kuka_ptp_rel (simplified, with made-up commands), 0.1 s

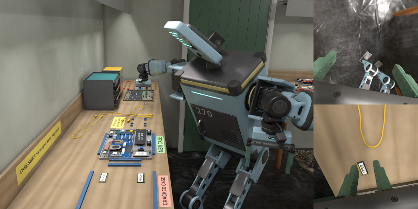R joints 114 139 -97 66 99 -82 -124, -109 -794 70, 0 0 -100, 76 -65 0, 29. L joints 137 90 -92 135 -80 100 -106, 334 389 153, 0 0 -100, 47 -88 0, 110. Torso joints 363. Base. Camera 1143 752 591, -64 -71 -28, -75 66 1

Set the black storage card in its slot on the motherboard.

R: PTP_REL {A1 1.16, A2 -0.70, A3 -0.94, A4 -3.31, A5 -0.03, A6 0.00, A7 -3.49}
L: PTP_REL {A1 0.00, A2 -0.07, A3 0.00, A4 -0.01, A5 0.01, A6 0.00, A7 0.06}
